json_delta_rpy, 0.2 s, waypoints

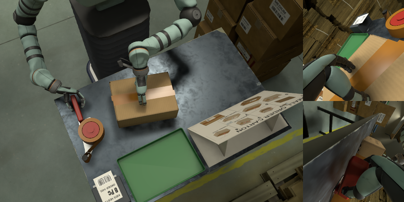R 351 -336 830, 90 -8 -43, 9 100 0, 30, tips 13 18 104, 17 61 105, 3 61 105. L 456 -70 916, 1 0 -100, -96 28 -1, 63, tips 13 -1 105, 18 -77 105, 3 -77 105. Base. Camera 912 -281 2092, -32 19 -93, 46 89 2

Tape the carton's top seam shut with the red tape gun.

{"right": {"position": {"x": 0.3, "y": -0.7, "z": -2.4}, "rotation": {"roll": 0.0, "pitch": 0.1, "yaw": 0.0}, "grip": 0.05, "thumb": {"thumb_x": -0.1, "thumb_y": 10.3, "thumb_z": 0.0}, "index": {"index_x": 0.0, "index_y": -8.7, "index_z": 0.0}, "middle": {"middle_x": 0.0, "middle_y": -8.6, "middle_z": 0.0}}, "left": {"position": {"x": -0.8, "y": 0.4, "z": -8.6}, "rotation": {"roll": 0.0, "pitch": 0.1, "yaw": 0.2}, "grip": 0.60, "thumb": {"thumb_x": 1.1, "thumb_y": -6.8, "thumb_z": 0.4}, "index": {"index_x": 0.1, "index_y": -0.1, "index_z": 0.0}, "middle": {"middle_x": 0.0, "middle_y": 4.5, "middle_z": 0.4}}, "base": {"forward": -0.6, "left": 0.0, "turn_left": 0.0}}
